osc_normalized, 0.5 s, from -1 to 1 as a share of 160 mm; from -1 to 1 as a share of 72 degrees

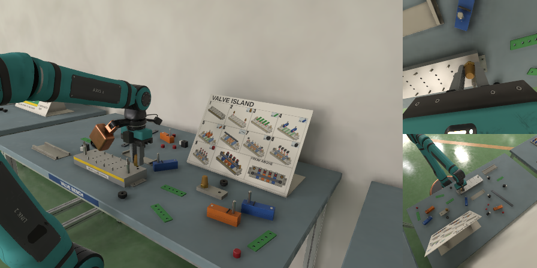R 369 -10 66, 0 1 -100, -24 -97 -1, 23. Camera -385 -568 469, 88 37 -31, 40 -92 4

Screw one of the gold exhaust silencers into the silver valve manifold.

[0.005, 0.000, -0.051, 0.000, 0.000, 0.000, 0.79]
